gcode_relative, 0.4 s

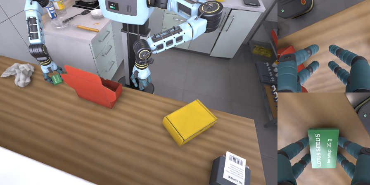R 479 -333 16, 0 0 -100, -81 59 0, 47, tips 18 -32 131, 19 32 131, -19 32 131, -19 -32 131. L 421 242 136, 0 0 -100, 34 94 0, 17, tips 18 17 131, 19 -17 131, -19 -17 131, -19 17 131. Base. Camera 910 412 730, -58 -21 -79, -36 93 1

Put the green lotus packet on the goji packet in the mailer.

T1 G91 G1 X-4.4 Y20.5 Z81.4 A0.0 B-0.1 C-8.2 S32.3
